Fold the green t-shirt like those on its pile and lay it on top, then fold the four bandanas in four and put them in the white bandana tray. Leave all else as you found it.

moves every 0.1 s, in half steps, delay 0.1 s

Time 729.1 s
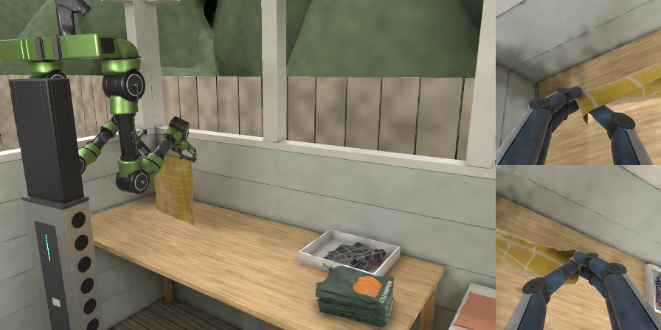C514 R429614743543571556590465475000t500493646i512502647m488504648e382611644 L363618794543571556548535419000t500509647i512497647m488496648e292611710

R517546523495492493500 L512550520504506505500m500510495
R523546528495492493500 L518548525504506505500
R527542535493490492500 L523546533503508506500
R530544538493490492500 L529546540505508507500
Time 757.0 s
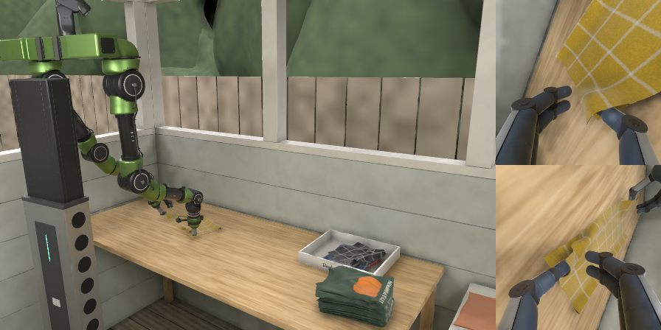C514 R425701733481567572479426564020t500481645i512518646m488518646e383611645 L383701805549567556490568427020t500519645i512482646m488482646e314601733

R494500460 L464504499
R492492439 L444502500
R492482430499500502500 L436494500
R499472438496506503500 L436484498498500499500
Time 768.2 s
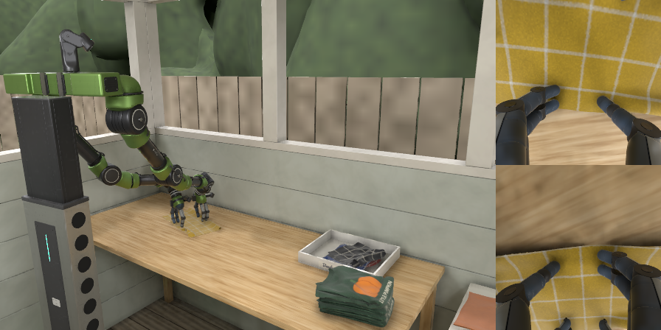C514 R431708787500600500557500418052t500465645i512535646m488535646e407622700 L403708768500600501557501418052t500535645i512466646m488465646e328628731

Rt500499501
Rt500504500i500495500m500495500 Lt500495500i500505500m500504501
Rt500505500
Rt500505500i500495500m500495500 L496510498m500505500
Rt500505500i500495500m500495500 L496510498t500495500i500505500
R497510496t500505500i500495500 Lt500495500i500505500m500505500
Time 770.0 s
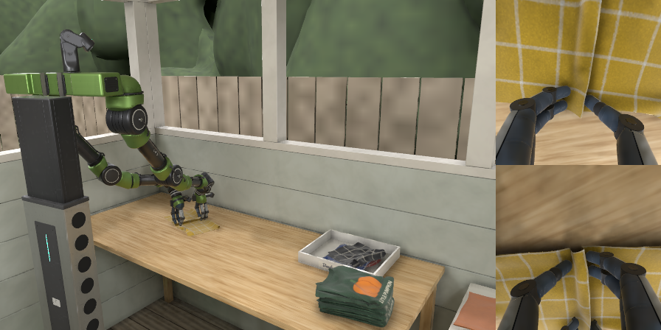C514 R431708788500600501557501418019t500483645i512518647m488520646e407622699 L403708768500600501557500418019t500515645i512481646m488478646e328628731

R498512495t500505500i500495500m500495500 Lt500495500i500504500m500504500
R498510495t500505500i500495500m500495500 Lt500495500i500504500m500504500
Rt500505500i500495500 L496510498t500495500i500504501
R497512496t500505500i500494500m500495500 Lt500494500i500504501m500504501
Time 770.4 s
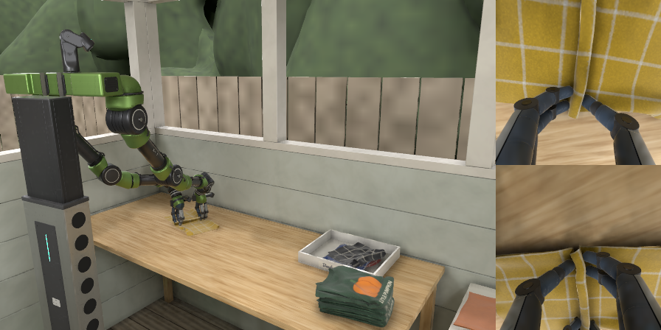C514 R431708788500600501557501418010t500487646i512514647m488516647e407622699 L403708768500600500557500418011t500511646i512485646m488481646e328628731

Rt500506500i500494500m500495500 Lt500494500i500505500
Rt500501500i500494500m500494500 Lt500493499i500506499m500504500
R497512496t500500499i500498499m500494499 Lt500498499i500507500m500506500
Rm500493499
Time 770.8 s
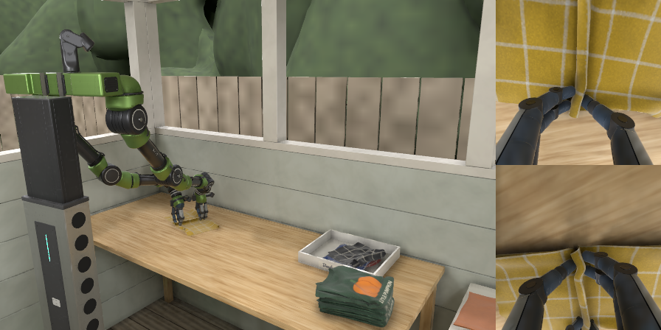C514 R431707787500600501557501418008t500488646i512512648m488512648e407622699 L403707768501600500557500418005t500508647i512488647m488484647e328628731

Rm500493499 Li500507499m500506499
R496510498t500505499i500495499m500497499 Li500502499m500507500
Rt500508497i500493498m500495498 L495512497
Rt500511496i500490497m500493497 L495510497t500496498i500503499m500502499
Lt500492497i500506498m500504498
Ri500491497 Lt500489495i500509497m500506497
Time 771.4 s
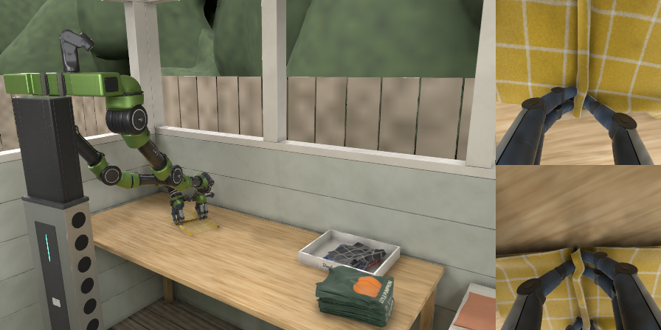C514 R431708787500600501557500418005t500489645i512512647m488510647e407622699 L403707768500600501557500418005t500510647i512490647m488487647e328628731

R497510496 Lt500488495i500510496m500508497
L496510498
L496510498
R497512496 L496512498m500506498
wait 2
R497510496
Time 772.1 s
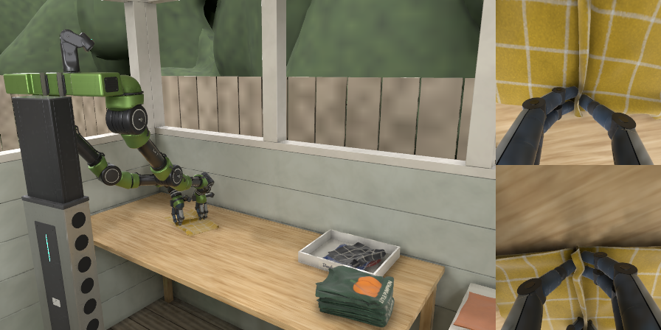C514 R431708787500600501557500418004t500489645i512512647m488510647e407622699 L403707768501600501557500418000t500508645i512492647m488488646e328628731

hold
L495510497
R497512496
hold
hold
L496512498
R497510496
hold
hold
R497512496
L495510497
hold
hold
L496512498
R497510496
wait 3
R497504496 L495504497
R497494496 L495494497
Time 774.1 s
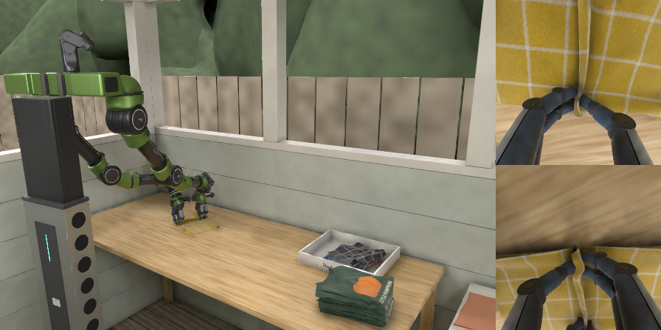C514 R431708787500600501557500418004t500489645i512512647m488510646e407622699 L403707768501600501557500418000t500508645i512492647m488488646e328628731

R497484496 L495486497
R497474496 L495476497
R496466498 L496466498
R496462498t500507497 L496462498
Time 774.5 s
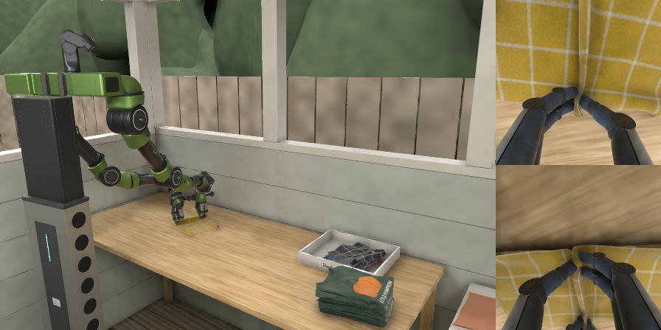C514 R431705787500600500557500418000t500491645i512509646m488508646e406624698 L403705768500600500557500418000t500507645i512492647m488488646e327629731

R496460498 L496458498
R498456499 L496458498
R498456499499500497500 L496456498
R498458499 L496458498
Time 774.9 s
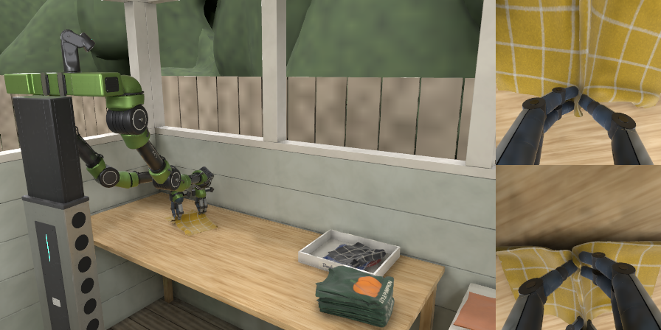C514 R430698787500600500557500418000t500491645i512509646m488508646e405626695 L403698768500600500557500418000t500507645i512492647m488488646e325630729

R496460498 L496460498
R496464498 L496464498
R498468499 L496468498
R499472497 L496474498
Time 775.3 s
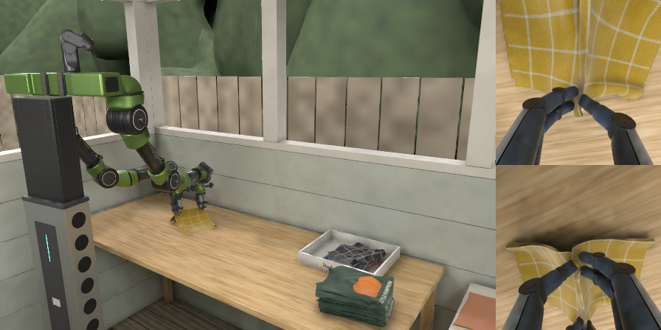C514 R430692787501600500557500418000t500491645i512509646m488508646e404627694 L402692768500600500557500418000t500507645i512492647m488488646e324630729

L498482499
R498490499
hold
L498500499501500498500
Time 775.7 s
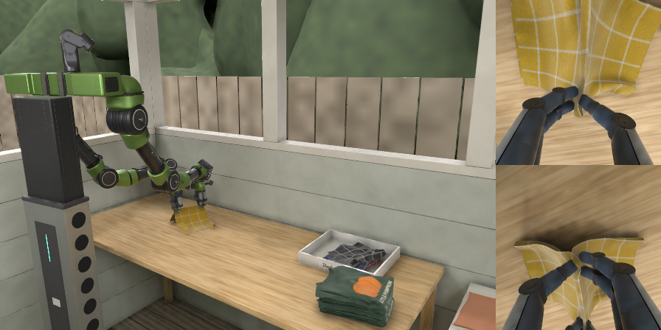C514 R430690787501600500557499418000t500491645i512509646m488508646e404627694 L402689767500600500557500418000t500507645i512492647m488488646e324631729

hold
R498500499
hold
hold
hold
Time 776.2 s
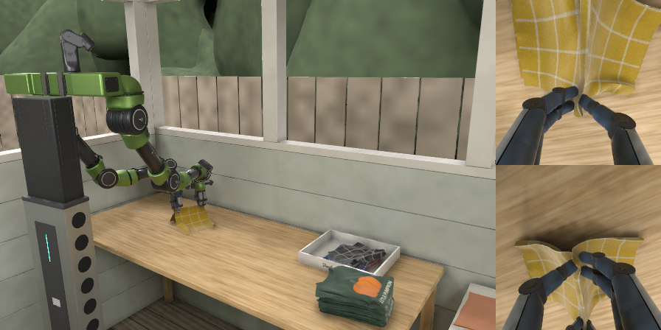C514 R430690787501600500557499418000t500491645i512509646m488508646e404627694 L402689767501600501557500418000t500507645i512492647m488488646e324631729

R498490499 L497488501
R498478499501500498500 L497476501501500498500
R499466502 L497464501
R499460502504500497500 L498458499
R497456501 L498454499501500498500
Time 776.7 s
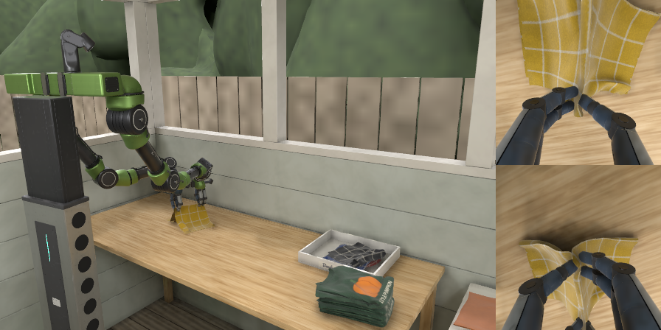C514 R430687787502600500557499418000t500491645i512509646m488508646e404627693 L403687768501600501557500418000t500507645i512492647m488488646e324631728

R497454501502500496500 L498452499502500496500
R498450499502500496500 L498448499
R498446499 L496444498502500496500
R498440499502500496500 L498438499502500496500
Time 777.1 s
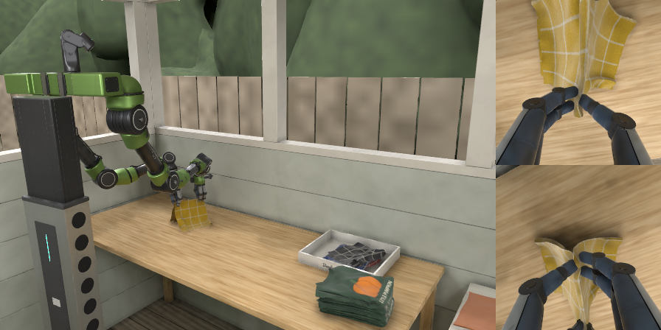C514 R430679787503600502557500418000t500491645i512509646m488508646e404628693 L403678768503600502557500418000t500507645i512492647m488488646e323631728

R498436499503500495500 L496434498503500495500
R498432499503500495500 L498430499505500496500
R498432499503500495500 L496428498505500496500
R498432499503500495500 L496430498505500496500
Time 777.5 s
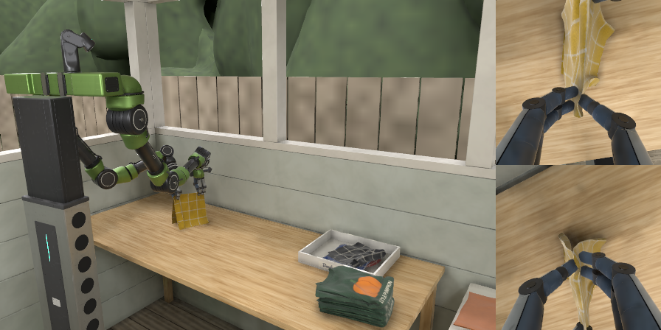C514 R430669787505600503557500418000t500491645i512509646m488508646e403628693 L403668768505600504557500418000t500507645i512492647m488488646e323631728

R498434499504498493500 L499434497503498495500
R502438496 L503438495503496495500
R506442494503494495500 L508444489502494496500
R511446488504492497500 L517450482502492496500
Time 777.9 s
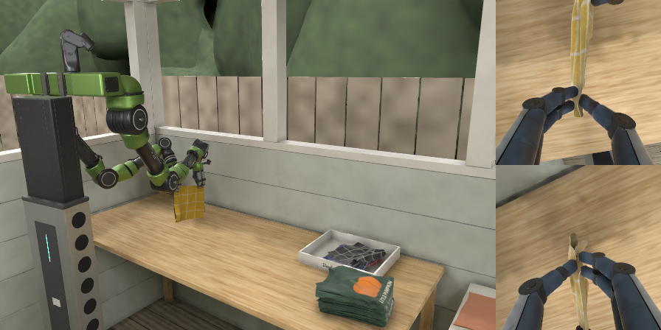C514 R431660787508600505558499418000t500491645i512509646m488508646e403627693 L403659768508600505558500418000t500507645i512492647m488488646e324631729

R518452483502492496500 L523454474501492498500
R524456476501492498500 L529460470502492496500
R527462474501492498500 L531464467
R528466472501492498500 L534468466501494498500
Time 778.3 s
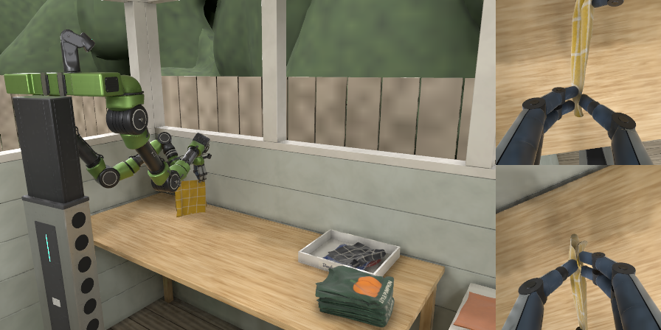C514 R433652785510599507561500421000t500491645i512509646m488508646e405627694 L406651764509599507561500421000t500507645i512492647m488488646e326630728

R530470473 L534472466501494498500
R530472473501494498500 L534476466501494498500
R527476476501494498500 L531480467501494498500
R519482481 L522486475501496498500
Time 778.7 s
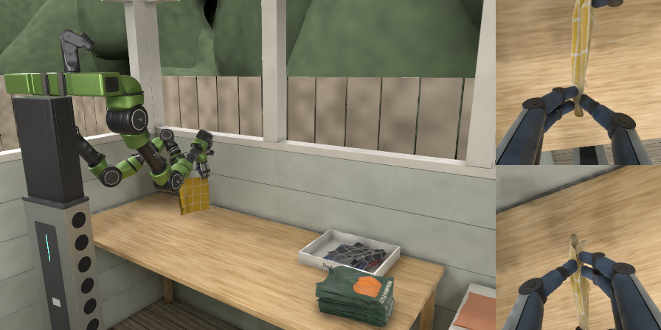C514 R438647781510599508564500423000t500491645i512509646m488508646e407626693 L412646759509599508564500423000t500507645i512492647m488488646e330628727

hold
hold
hold
hold
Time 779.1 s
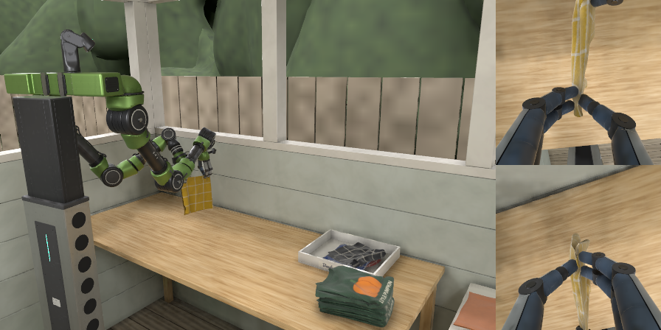C514 R441645778510599508565500424000t500491645i512509646m488508646e409626692 L415645756510599508565500424000t500507645i512492647m488488646e331628726

hold
hold
hold
R496500498
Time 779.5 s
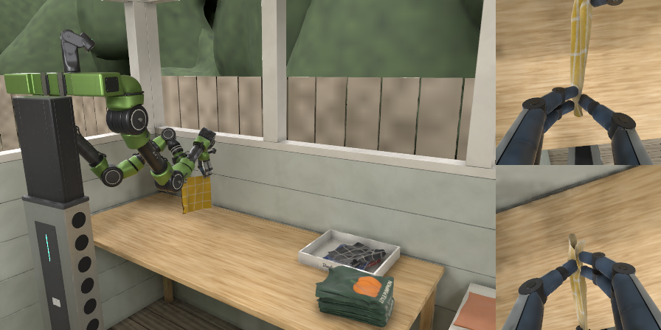C514 R441645778510599508565500424000t500491645i512509646m488508646e409626692 L415645756510599508565500424000t500507645i512492647m488488646e331628726

hold
hold
hold
hold
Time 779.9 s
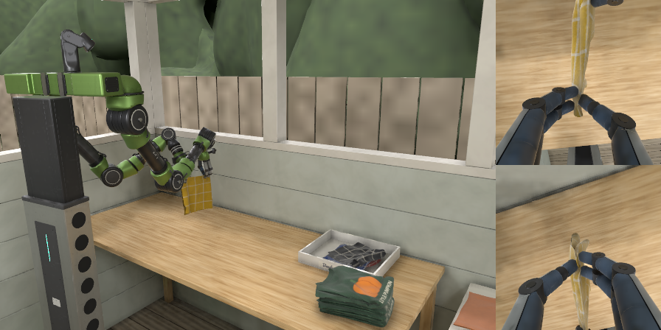C514 R441645778510599508565500424000t500491645i512509646m488508646e409626692 L415645756510599508565500424000t500507645i512492647m488488646e331628726

hold
hold
hold
hold
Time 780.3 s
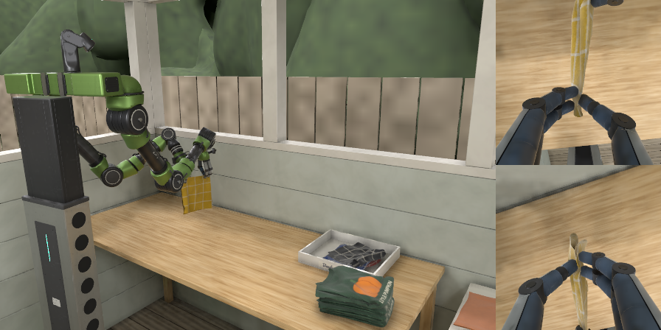C514 R441645778510599508565500424000t500491645i512509646m488508646e409626692 L415645756510599508565500424000t500507645i512492647m488488646e331628726

hold
hold
hold
hold
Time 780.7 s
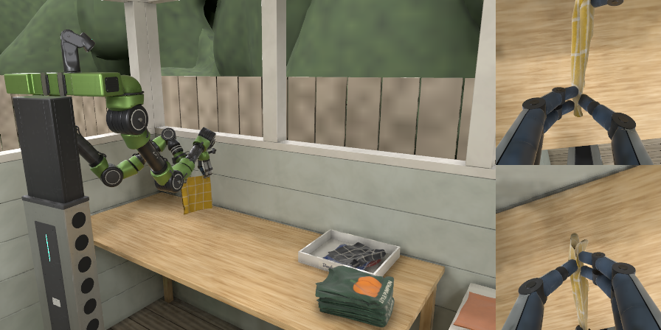C514 R441645778510599508565500424000t500491645i512509646m488508646e409626692 L415645756510599508565500424000t500507645i512492647m488488646e331628726

hold
hold
hold
hold
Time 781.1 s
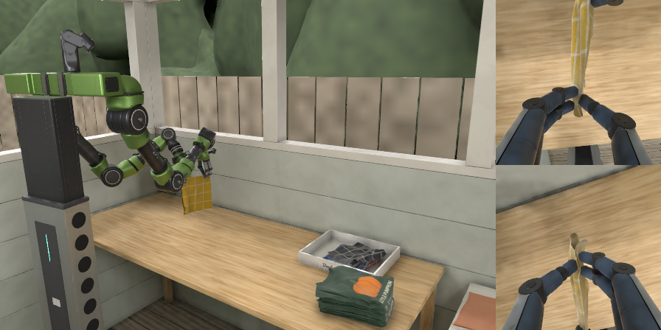C514 R441645778510599508565500424000t500491645i512509646m488508646e409626692 L415645756510599508565500424000t500507645i512492647m488488646e331628726

hold
hold
hold
hold
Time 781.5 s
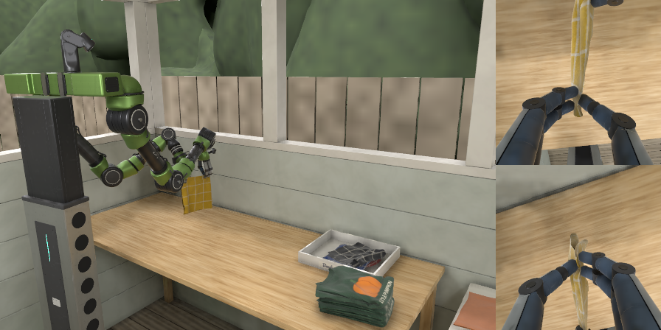C514 R441645778510599508565500424000t500491645i512509646m488508646e409626692 L415645756510599508565500424000t500507645i512492647m488488646e331628726

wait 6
B500497500
B500493500
B500487500
B500481500
B500475500
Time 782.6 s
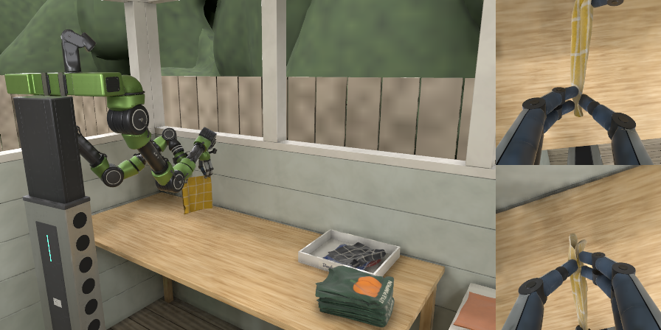C514 R443645777510599508565499424000t500491645i512509646m488508646e413626690 L418645755510599508565500424000t500507645i512492647m488488646e336628724

B500470500
B499465500
B499460500
B500455499
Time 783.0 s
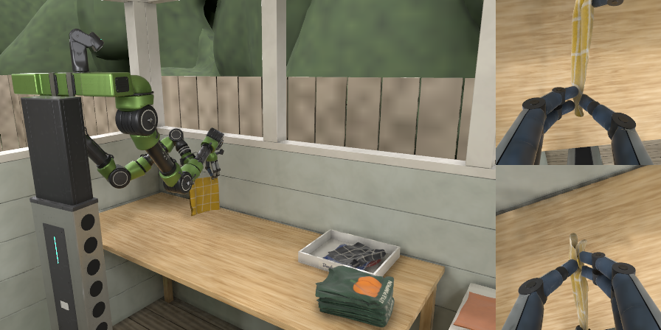C514 R453645771510599508565499424000t500491645i512509646m488508646e421626685 L427645750510599508565500424000t500507645i512492647m488488646e344628719

B500450499
B500446500
B500443500
B500440499
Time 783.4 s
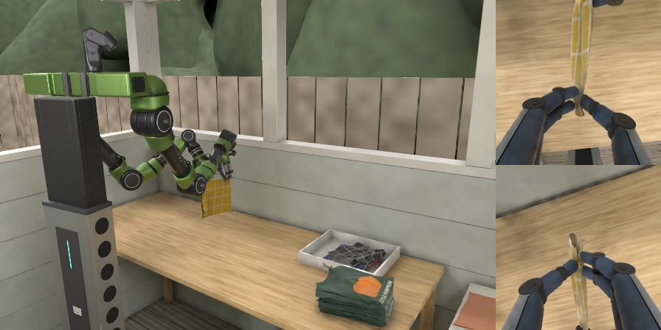C514 R471645761510599508565499424000t500491645i512509646m488508646e439626675 L445645739510599508565500424000t500507645i512492647m488488646e361628708

B499437499
B499434500
B499432500
B500430499
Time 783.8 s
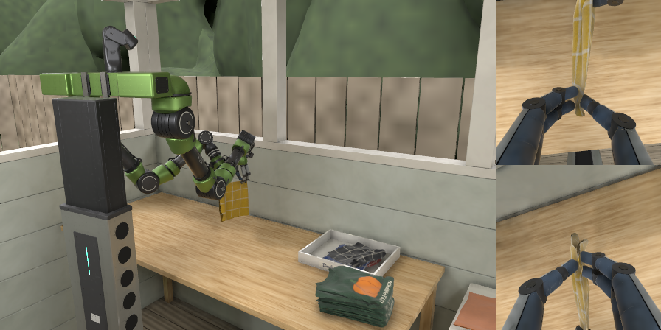C514 R493645748510599508565499424000t500491645i512509646m488508646e461626662 L467645726510599508565500424000t500507645i512492647m488488646e384628695

B500429499
B500429500
B499429500
B499429500
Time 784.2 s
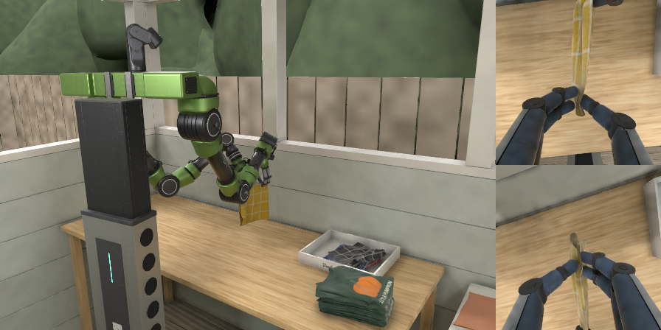C514 R522645731510599508565500424000t500491645i512509646m488508646e493626643 L497645710510599508565500424000t500507645i512492647m488488646e416628677

B499429499
B500431499
B500433499
B500435500
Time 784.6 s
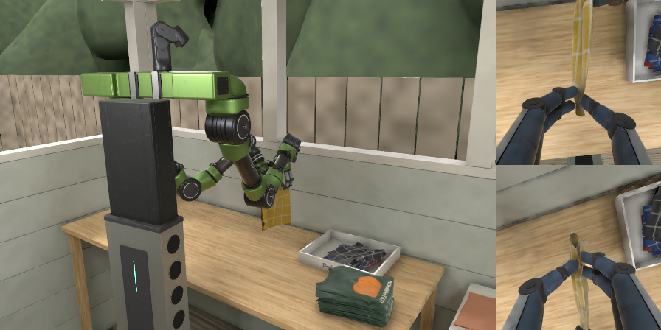C514 R544645718510599508565500424000t500491645i512509646m488508646e512626632 L519645696510599508564500423000t500507645i512492647m488488646e435628666

B499437500
B499441500
B499444500
B500448499
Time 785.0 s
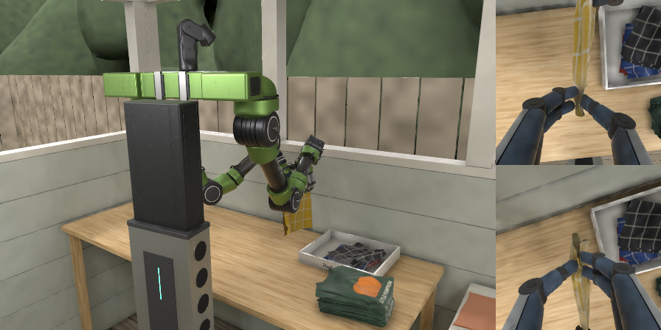C514 R567645705510599508565500424000t500491645i512509646m488508646e535626619 L541645683510599508564500423000t500507645i512492647m488488646e457628653

B500452500
B500457500
B500462500
B500467499
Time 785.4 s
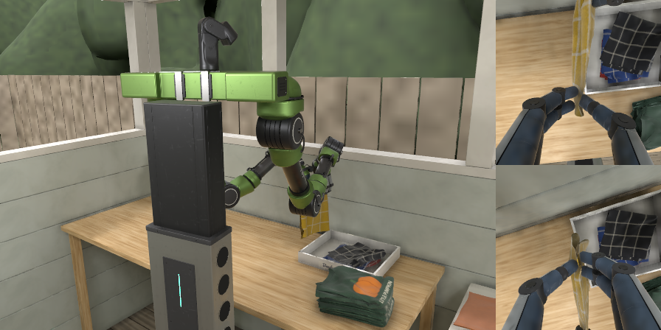C514 R586645693510599508565500424000t500491645i512509646m488508646e555626607 L561645672510599508564500423000t500507645i512492647m488488646e478628641

B500472500
B500477500
B499483500
B499489499
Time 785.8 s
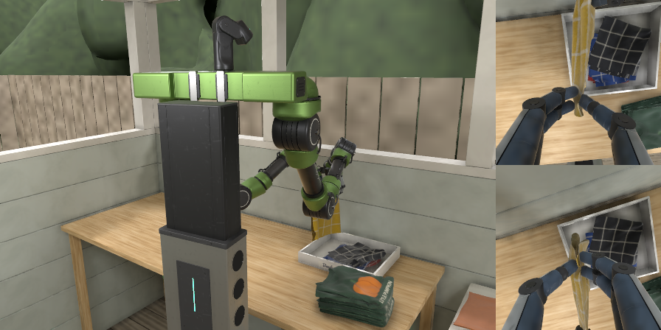C514 R595645688510599508565500424000t500491645i512509646m488508646e563626603 L570645667510599508564500423000t500507645i512492647m488488646e486628637

hold
hold
hold
hold
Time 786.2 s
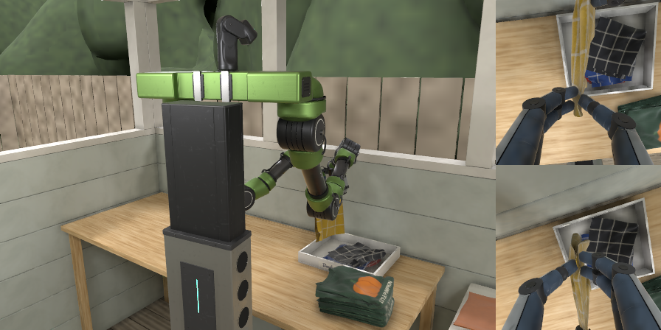C514 R598645686510599508564500424000t500491645i512509646m488508646e565626601 L572645665510599508564500423000t500507645i512492647m488488646e488628635

hold
hold
hold
hold
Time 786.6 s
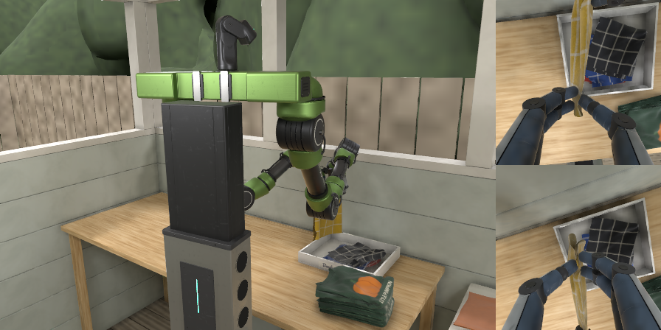C514 R598645687510599508564500424000t500491645i512509646m488508646e565626601 L572645665510599508564500423000t500507645i512492647m488488646e488628635

hold
hold
hold
hold
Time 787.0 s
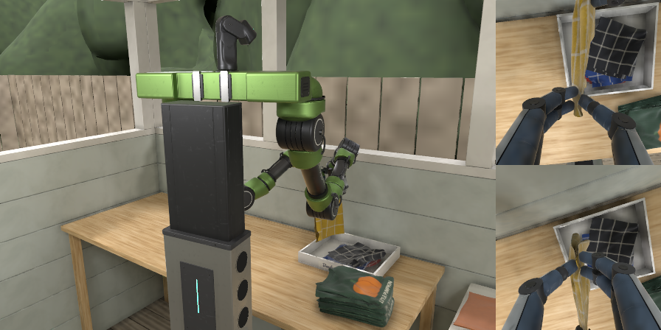C514 R598645687510599508564500424000t500491645i512509646m488508646e565626601 L572645665510599508564500423000t500507645i512492647m488488646e488628635

hold
hold
hold
hold
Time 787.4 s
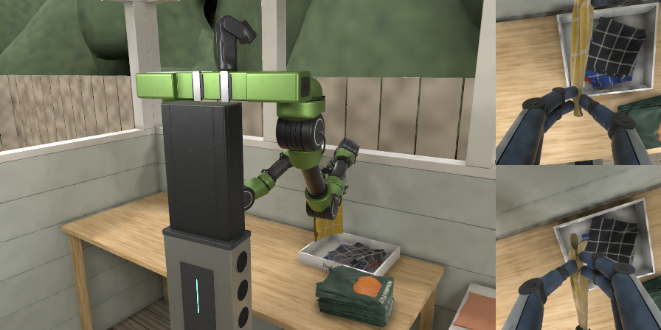C514 R598645687510599508564500424000t500491645i512509646m488508646e565626601 L572645665510599508564500423000t500507645i512492647m488488646e488628635

hold
hold
R500510496502500501500 L500510496502500501500
R502522492502498501500 L503520490502498501500
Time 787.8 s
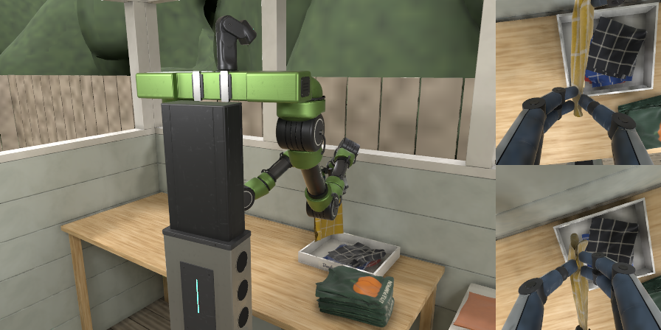C514 R598645687510599508564500424000t500491645i512509646m488508646e565626601 L572645665510599508564500423000t500507645i512492647m488488646e488628635

R506530489504498502500 L505530487504496502500
R507534488504496502500 L508532484504496500500
R507534486505496503500 L509532482506496501500
R508534484505496503500 L510532481
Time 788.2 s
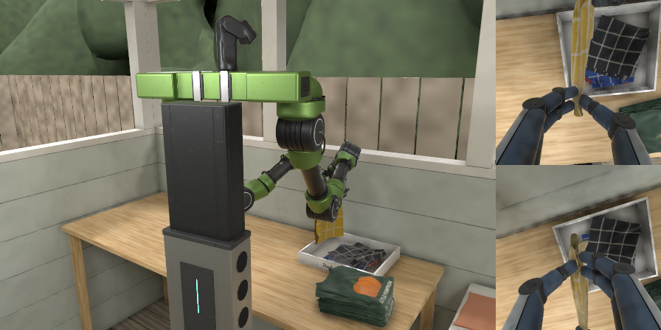C514 R598648686509599510565501424000t500491645i512509646m488508646e565628599 L573648664509599509565501424000t500507645i512492647m488488646e487629634

R512532481505498503500 L513532480505498503500
R516532479505498503500 L517532477505498503500
R519530474504498505500 L520532475507498504500
R522530471506498506500 L522530471506498506500
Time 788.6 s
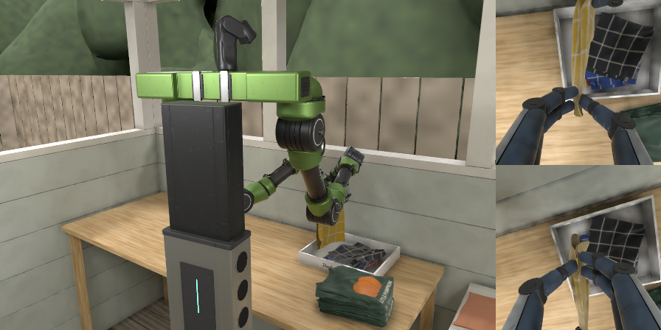C514 R600654683507599513567505425000t500491645i512509646m488508646e565630594 L575654661508599513566504425000t500507645i512492647m488488646e487629631

R526532468506500506500 L524532467506498506500
R527534467506500506500 L525532466
R528534465507500504500 L528534465507500504500
R528534465507498504500 L528534465507500504500
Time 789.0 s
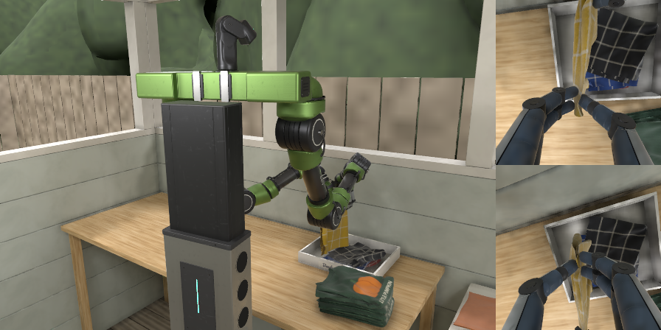C514 R604658679505599515567508426000t500491645i512509646m488508646e565632591 L578658657505599515567508426000t500507645i512492647m488488646e489629629

R529536463506498506500 L529536463507500504500
R529538463506498506500 L529538463506498506500
R531540462 L529540463
R529542463504500505500 L529542463506498506500
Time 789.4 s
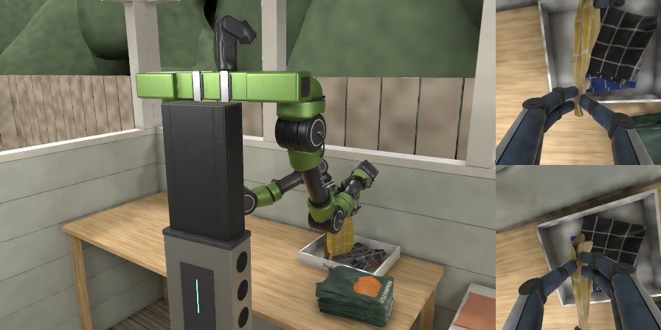C514 R609664673501598519567513427000t500491645i512509646m488508646e566634586 L584664651502598519567513427000t500507645i512492647m488488646e492628625

R528544465506500506500 L528544465
R527546467506498506500 L528546465507500504500
R527546467506498506500 L525546466507500504500
R527546467507498504500 L525546466506500506500
